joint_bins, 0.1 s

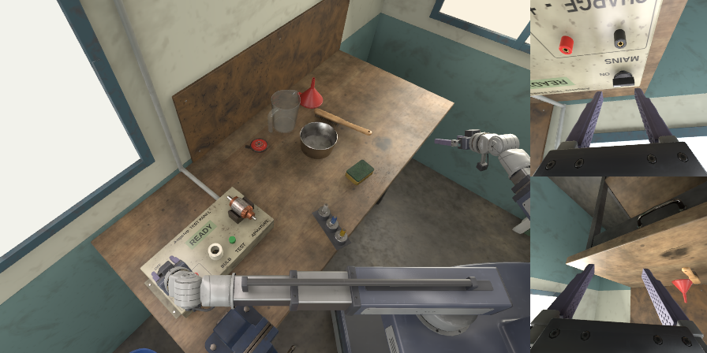R joints -6 4 10 0 -44 0, 632 -110 116, 71 7 -70, -11 99 0, 80. L joints 86 107 107 33 -59 -52, 207 900 110, 50 48 -72, -70 72 0, 53. Torso joints 692. Camera -121 620 1010, 57 -3 -82, -6 -100 0

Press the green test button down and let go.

128 128 128 128 128 128 255 126 119 119 131 132 129 41 128
